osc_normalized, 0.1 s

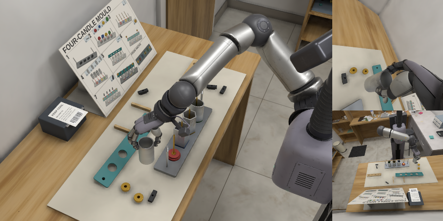R 476 124 187, 1 1 -100, 86 51 1, 40, tips 12 14 104, 20 67 105, 5 67 105, -8 35 47. Base. Camera 123 739 1063, 30 -63 -72, -90 -43 0

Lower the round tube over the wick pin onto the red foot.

[-0.047, -0.140, 0.032, 0.003, -0.001, -0.070, 0.38, 0.000, 0.000, 0.000, 0.000, 0.000, 0.000, 0.000, 0.000, 0.000, 0.000, 0.000, 0.000, 0.000, 0.000, 0.000]
